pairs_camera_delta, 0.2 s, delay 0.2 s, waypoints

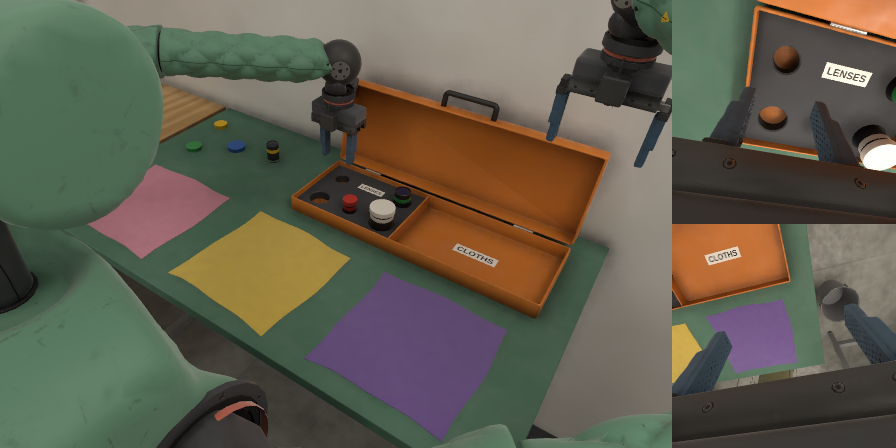R 369 -114 744, -1 78 63, 82 37 -44, 110. L 5 -157 1166, -1 78 63, 82 36 -44, 54. Camera 714, 1 -78 -63

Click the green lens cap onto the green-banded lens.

R: position x=-1 y=+0 z=+0 | L: position x=-80 y=-26 z=+31 rotation rx=-0.3 ry=-0.2 rz=+0.2 grip=+3
